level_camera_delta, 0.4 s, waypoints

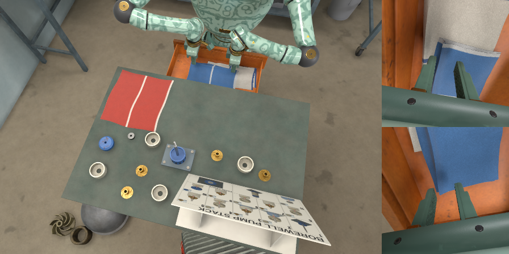R -17 1065 833, 1 100 0, -24 0 -97, 30. L 176 1070 783, 1 100 0, -23 0 -97, 30. Base. Camera 1821, -3 92 40, 100 3 0

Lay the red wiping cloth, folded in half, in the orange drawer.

R478444473500500501500 L476443472500500500500 B500500500
